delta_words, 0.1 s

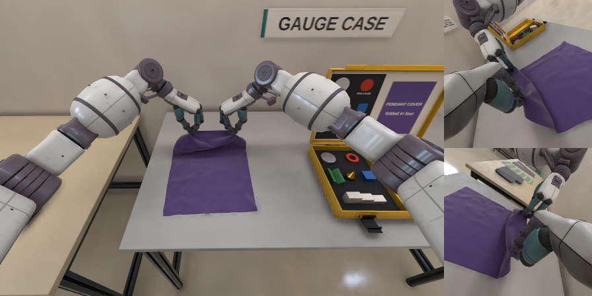R 38 492 601, -3 100 -1, -100 -2 3, 0, tips 19 43 152, 30 54 152, 4 57 152. L -124 485 599, 3 100 -2, -100 3 -4, 0, tips 22 -52 152, 31 -68 155, 6 -62 152. Base. Head 0 45. Camera 592, 0 70 71, 100 0 0

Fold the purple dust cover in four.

R down 31 away 28 tipaway 1t506531487i498482490m503491495 L down 30 away 29 tipaway 0t505467484i498526488m501508496 B500500500
